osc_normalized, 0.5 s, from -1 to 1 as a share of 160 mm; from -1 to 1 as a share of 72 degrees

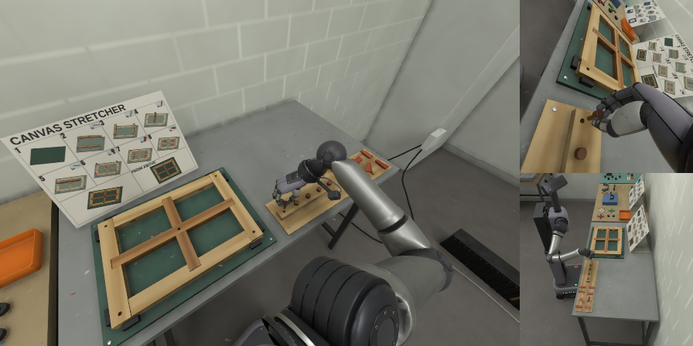R 306 -349 72, 0 0 -100, 64 76 0, 8, tips 13 29 104, 20 52 105, 5 48 105, -8 36 47. Base. Head -43 48. Camera 107 -57 587, 49 -46 -74, -68 -73 0

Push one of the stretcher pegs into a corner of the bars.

[-0.002, 0.003, 0.022, 0.000, 0.000, 0.000, 1.00, 0.000, 0.000, 0.000, -0.001, -0.008, -0.001, 0.000, 0.000, 0.000, 0.000, 0.000, 0.000, 0.000, 0.000, 0.000, 0.000, 0.000]
